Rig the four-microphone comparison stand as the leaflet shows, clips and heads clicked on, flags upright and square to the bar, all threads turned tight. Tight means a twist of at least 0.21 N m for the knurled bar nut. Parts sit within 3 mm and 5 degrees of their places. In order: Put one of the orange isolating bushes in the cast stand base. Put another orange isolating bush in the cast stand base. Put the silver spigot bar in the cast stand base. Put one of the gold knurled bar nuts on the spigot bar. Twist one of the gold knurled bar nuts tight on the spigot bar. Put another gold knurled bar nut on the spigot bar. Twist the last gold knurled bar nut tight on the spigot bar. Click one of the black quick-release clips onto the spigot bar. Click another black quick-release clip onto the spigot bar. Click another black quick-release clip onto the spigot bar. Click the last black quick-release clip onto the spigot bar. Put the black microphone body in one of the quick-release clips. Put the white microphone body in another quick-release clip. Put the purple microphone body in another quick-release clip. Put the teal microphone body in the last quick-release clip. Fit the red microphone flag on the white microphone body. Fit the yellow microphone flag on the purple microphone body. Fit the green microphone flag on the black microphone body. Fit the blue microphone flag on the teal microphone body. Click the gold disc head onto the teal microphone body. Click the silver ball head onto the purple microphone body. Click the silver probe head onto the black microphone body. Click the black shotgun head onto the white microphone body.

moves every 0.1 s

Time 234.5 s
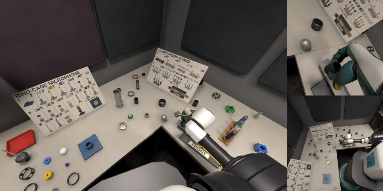C548 R559659340495600497517504598023t516526624i523564625m505565623r490543556l478541551e592616245 E482548

hold
hold
R500507499
R500505499
R500502499
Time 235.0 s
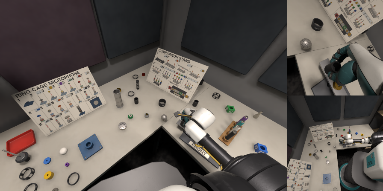C548 R559659340495600496518505598023t516527624i525564625m505565623r490543556l478541551e592616245 E482548

R500500499
R500498499
R499496500
R499496500
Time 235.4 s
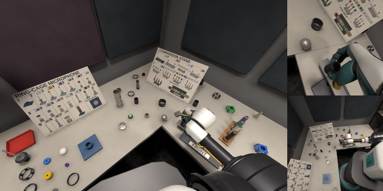C549 R559658339495600495518506598023t516527624i525565625m505565624r490543556l478541551e593615244 E482548

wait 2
Rt502529490i497486496m501489496
Rt500510498i499495499m500496499
Rt500499500i500501500m500501500
Rt500497500i500503500m499503500
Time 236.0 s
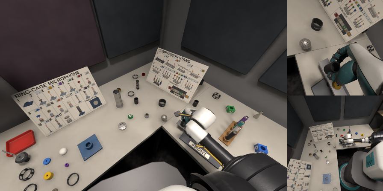C549 R559658339495600495518506598027t516525625i525566625m505566625r490543556l478541551e593615244 E482548

Rt500496500i500505500m499505500
Rt499487499i500514499m500515500r500499502l500499503
Ri499512500m501511501r500498506
Rt499493500i499508500r500499504l501498506
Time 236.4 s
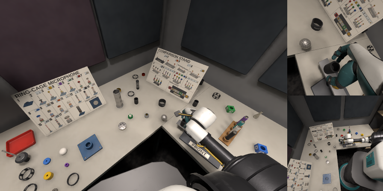C548 R559658339495600495518506598051t515513624i524579625m505579625r490541560l478540553e594614245 E482548

Rr500499503l500499503
Rm501500500r500500502
Rt500501500l500500502
Rr500500502
Rr500500502
Rr500500502l501500502
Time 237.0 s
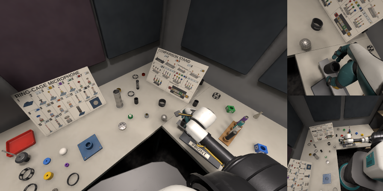C548 R559658339495600495518506598051t515514624i524580625m506579625r490541563l478539558e594614245 E482548

R499497500r500500502
R498489500
R498479501r500499501
R496469503r500499501
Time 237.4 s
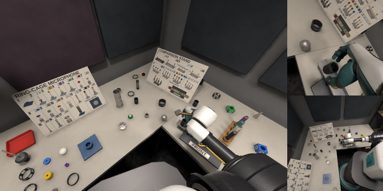C548 R559654339495600495518506598050t515514624i524580625m506579625r490541565l479539559e597611247 E482548

R494466506500499500500
R487474514501497500500
R481486523501495500500
R475496528500494500500
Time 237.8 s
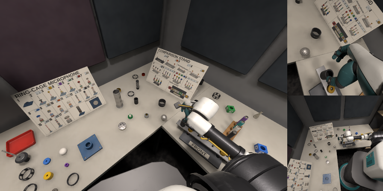C548 R556645343495600496515505599050t515514624i524580625m506579625r490540566l479539559e596612253 E482548

R470497534500492499500
R465498539500490499500
R461499544501489499500
R459499546501489499500
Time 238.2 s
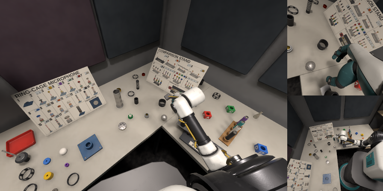C549 R544644357496600495503505600050t515514624i524580625m506579625r490540566l479539559e568628266 E482548

R459499545501489499500
R459498543502489499500
R457498541502488499500
R455498539502487499500
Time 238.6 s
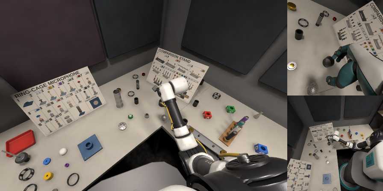C549 R529645374498600496488504599050t515514624i524580625m506579625r490540566l479539559e545628281 E482548

R453498536502486499500
R451498533502486499500
R448498527502485500500
R445498522503483500500
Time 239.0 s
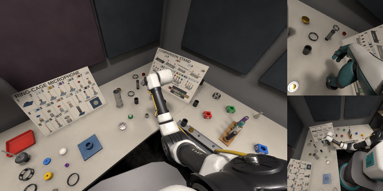C549 R510644388499600497469503595050t515514624i524580625m506579625r490540566l479539559e528621292 E482548

R445504517503482500500
R445510514503482500500
R453524510502485500500
R465537506502489500500
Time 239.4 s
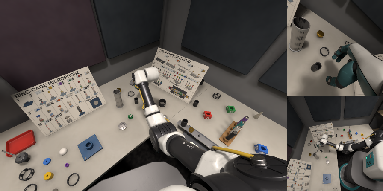C549 R490648394500600499448501585050t515514624i524580625m506579625r490540566l479539559e517614298 E482548

R480542502501494500500
R492535500
R499521500
hold
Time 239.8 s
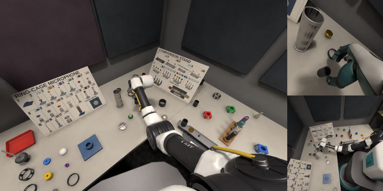C549 R485662395500600500443500582050t515514624i524580625m506579625r490540566l479539559e515613298 E482548

hold
R500499498
hold
R500501498
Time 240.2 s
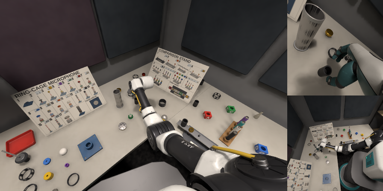C549 R485663395500600500443500582050t515514624i524580625m506579625r490540566l479539559e516613298 E482548

R500507497
R501514496
R501518496
R500518498
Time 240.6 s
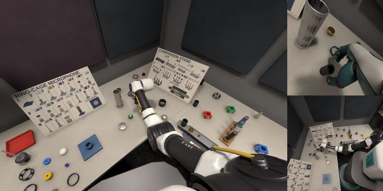C549 R486668394500600500443500582050t515514624i524580625m506579625r490540566l479539559e516614298 E482548

R499518498
R499514499
R500508499
hold
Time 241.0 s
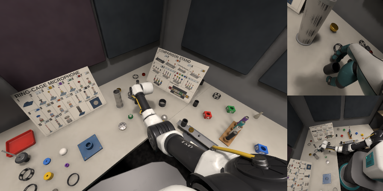C549 R485674394500600500443500582050t515514624i524580625m506579625r490540566l479539559e516614298 E482548

hold
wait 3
R500497498
hold
hold
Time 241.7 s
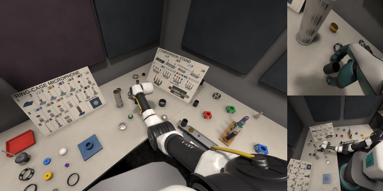C549 R486674394500600500443500582050t515514624i524580625m506579625r490540566l479539559e516614298 E482548

hold
R500499498t500502500i500498500m500498500
Rt500505500i500495500m500495500
hold
R500498499t500505500i500495500m500495500
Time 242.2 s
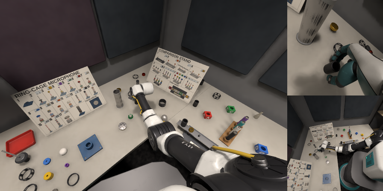C549 R486674394500600500443500582042t515518624i524575625m506574625r490540566l479539559e516614298 E482548

Rt500504500i500495500m500495500
Rt500504500i500495500m500495500
Rt500504500i500495500m500495500
Rt500504500i500495500m500495500
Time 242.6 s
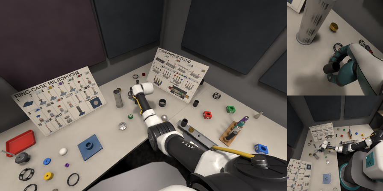C549 R486674394500600500443500582031t515523625i524569625m506569625r490540566l479539559e516614298 E482548

Rt500505500i500495500m500495500
Rt500505500i500495500m500495500
Rt500502500i500499500m500499500
Rt501516496i499493498m500493497r500500498l500500499
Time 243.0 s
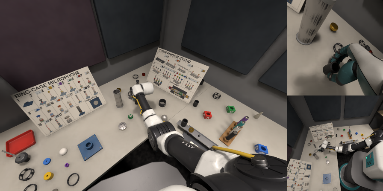C549 R486674394500600500443500582027t515524625i524566626m506566626r490540566l479539559e516614298 E482548

Rt503530489i498486495m499487494r500500497l500500497
Rt504538484i497482494m499482492
Ri497482494r500500497
R499496499i497480493m499481492r500500497l501501498
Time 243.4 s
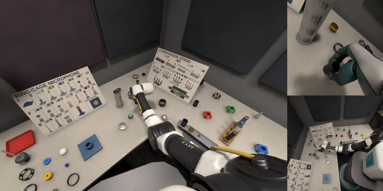C549 R486674394500600500443500582023t516528624i524566625m506565625r490540562l479539556e516614298 E482548

R499494499l501501498
R499487499r500500497l501501498
R500480499l500500498
R500468499r500501497l500500498
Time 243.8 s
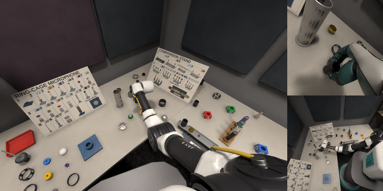C549 R486669394500600500443500582023t516527624i525566625m504564625r490540559l479540554e516614297 E482548

R500459498
R500448498l500501498
R502443497r499501498
R509441493500502500500
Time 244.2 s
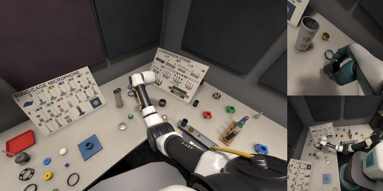C549 R487650393500600501443500583023t516528624i525566625m504564625r490541557l479541552e516614297 E482548

R519444488499504500500
R531455480499507500500t503536484r500502499l500501499
R542466475499509500500
R548481470499510500500
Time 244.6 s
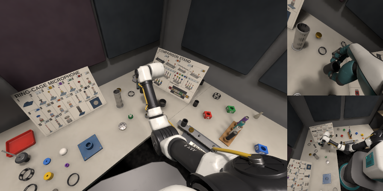C549 R499635386500600500452500588023t515528624i525566625m504565625r490543556l478542551e520618295 E482548

R551490468500511500500
R552497468500511500500
R552499468499511500500
R552499468499511499500
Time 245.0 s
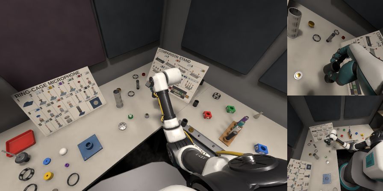C549 R519633374499600500465499594023t515528624i525566625m504565625r490543556l478542551e535626287 E482548

R552499468499511499500
R544499472500509500500
R534499478500507500500
R519499487499504500500
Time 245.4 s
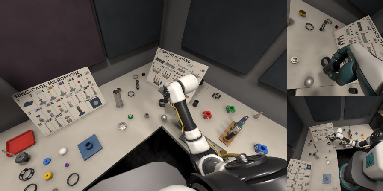C549 R534634365500600501476499597023t515528624i525566625m504565625r490543556l478542551e557628277 E482548

R507499494499502500500t503535485i496479492m501481491
hold
hold
R499498500
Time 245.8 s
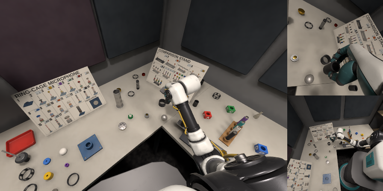C549 R535634364499600500477500597023t515527624i524565625m506565625r490543556l478542551e561627276 E482548

B499500497
B497502488
B493504474
B488507457
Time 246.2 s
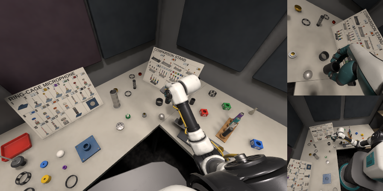C549 R535634364500600500477500597023t515527624i524565625m506565625r490543556l478542551e560627277 E482548

B484509443
B482511433
B480512428
B480512428
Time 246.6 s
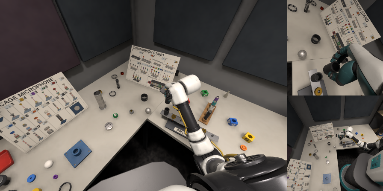C549 R535633364499600500477500597023t515527624i524565625m506565625r490543556l478542551e559627279 E482548

B481511431
B484510440
B487508453
B492505469
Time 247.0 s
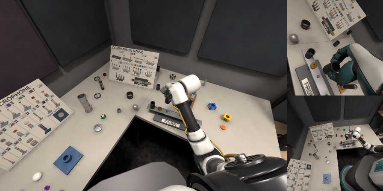C548 R535633365499600500477500597023t515527624i524565625m506565625r490543556l478542551e560627278 E482548

hold
hold
hold
hold
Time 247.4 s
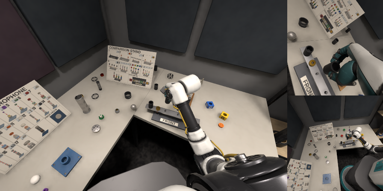C549 R536634364499600500477500597023t515527624i524565625m506565625r490543556l478542551e561627276 E482548

hold
hold
Rt505536485
hold
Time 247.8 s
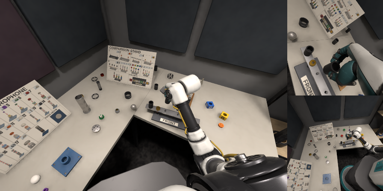C549 R535633364500600500477500597023t515527624i524565625m506565625r490543556l478542551e561627276 E482548

hold
R499509499
R499520499
R499533498
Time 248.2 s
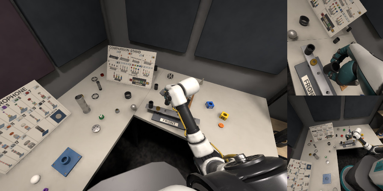C549 R536639364500600500477500597023t515527624i524565625m506565625r490543556l478542551e560628274 E482548

R499536498
R499533498
R499525499501501499500
R499513500
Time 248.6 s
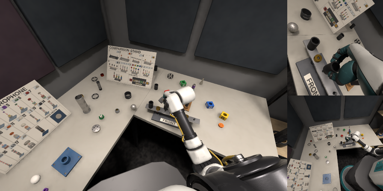C549 R535651364500600500477500597023t515527624i524565625m506565625r490543556l478542551e559630268 E482548

hold
hold
R499498499
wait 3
R498499500
hold
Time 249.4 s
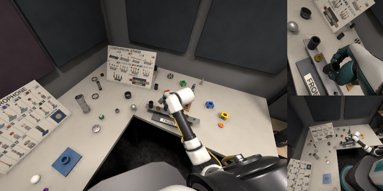C549 R535651364500600500478500597023t515527624i524565625m506565625r490543556l478542551e558631268 E482548

hold
hold
R499501498
R499503497501500501500
R499505497
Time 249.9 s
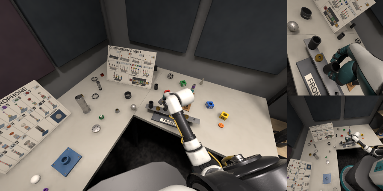C549 R535652363500600501478499597023t515527624i524565625m506565625r490543556l478542551e558631267 E482548

R500504498
R499504499
R499505499
R499507499
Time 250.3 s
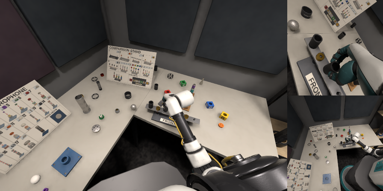C549 R535655363499600501478499597023t515527624i524565625m506565625r490543556l478542551e558631266 E482548

R499507500
R499507500
R499507499
R499507499
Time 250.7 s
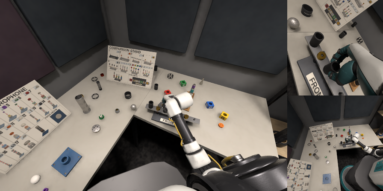C549 R535657363499600501478498597023t515527624i524565625m506565625r490543556l478542551e557631265 E482548

R499508499
R499510499
R500513499
hold
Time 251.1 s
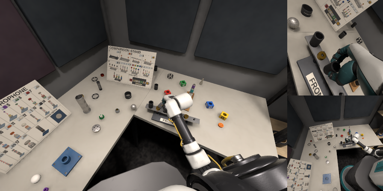C548 R535658365499600503477497597023t515527624i524565625m506564625r490543556l478542551e557632265 E482548

Rt504537484i497482494m500482492
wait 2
R499508498
R499504498
R499502498
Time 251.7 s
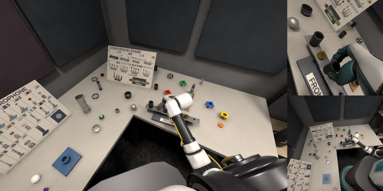C548 R536658364499600502478498597023t516527624i524565625m507565625r490543556l478542551e558631265 E482548

R499499499
R498496499
R498494499
hold
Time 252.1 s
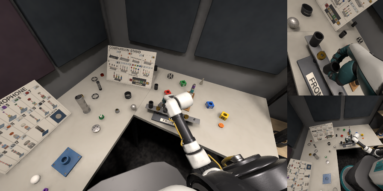C549 R535657363499600501478499597023t516527624i524565625m507565625r490543556l478542551e557631264 E482548

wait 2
Rt502520494i499490497m499490496
Rt500499500i500499500m500499500
Rt500498500i500502500m500502500
Rt500496500i499504500m501504500
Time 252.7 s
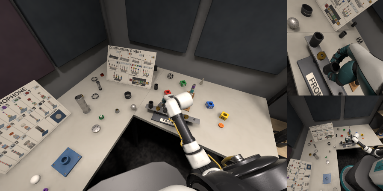C549 R535657363499600501478499597027t515524625i524567626m507566626r490543556l478542551e557631264 E482548

Rt500491499i500510499m500510499r500499502l500499501
Rt500487500i500513500m500515499r500497503l501497503
R500499499t500491500i500509500m499511499r500498506l500498504
Rt500497500m499505500r500499504l501498506
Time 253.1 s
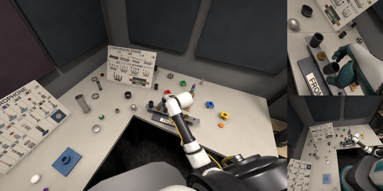C549 R535657363499600501478499597051t515513624i524579625m507580625r490541559l478540553e558631265 E482548

Rm499499500r500500503
Rr500500502l501500504
Rm500499500r500500502l500500502
Rr500500502l500500502
Rr500500502
Rr500500502
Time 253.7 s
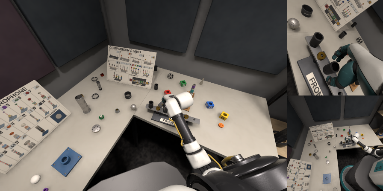C549 R535657363499600501478499597050t515514624i524579625m506579625r490541564l479539559e558631265 E482548

R499493500r500500502
R499484500
R504475502
R512471506501498499500
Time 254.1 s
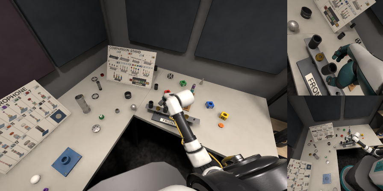C549 R536652363499600501478499597050t515514624i524579625m506579625r490540566l479539559e559631266 E482548

R525471512502496497500
R537474518503495496500
R545478521503495496500
R548479523504494496500
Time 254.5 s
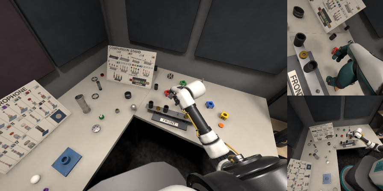C549 R548643370504600504472497596050t515514624i524579625m506579625r490540566l479539559e577622273 E482548

R549478523505493495500
R548478523505493495500
R549477523505494496500
R549477523505494496500
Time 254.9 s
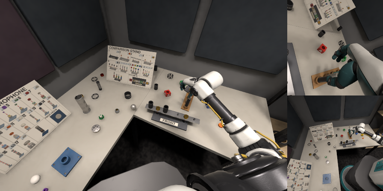C549 R567635379509599511463493593050t515514624i524579625m506579625r490540566l479539559e596605277 E482548

R550477523505494496500
R548479523505494496500
R548478523505494496500
R549478523506494496500
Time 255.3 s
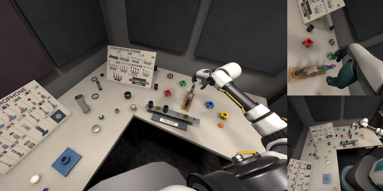C549 R586627388513598518455490589050t515514624i524579625m506579625r490540566l479539559e606589280 E482548

R549477523506494496500
R549478522506494496500
R549478522505494496500
R549479522505494496500
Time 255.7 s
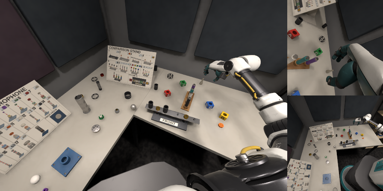C549 R606619397516595526448486584050t515514624i524579625m506579625r490540566l479539559e605584286 E482548

R542481520505494497500
R532485515504495497500
R519490509503497498500
hold
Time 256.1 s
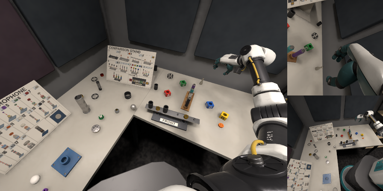C549 R620614404516593532442483580050t515514624i524579625m506579625r490540566l479539559e599582297 E482548

hold
hold
hold
hold
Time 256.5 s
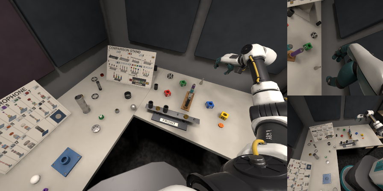C549 R620614404517593532442483579050t515514624i524579625m506579625r490540566l479539559e598582298 E482548

R499497498
R499497497
hold
R499498497
hold
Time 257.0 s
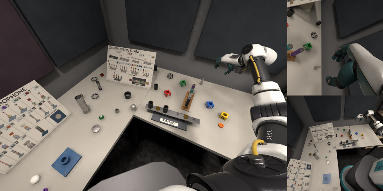C549 R621613404517593532442483580050t515514624i524579625m506579625r490540566l479539559e599582297 E482548

hold
R499499498
R499504498e498505502
R499510498e499512502
R498518498e499520502
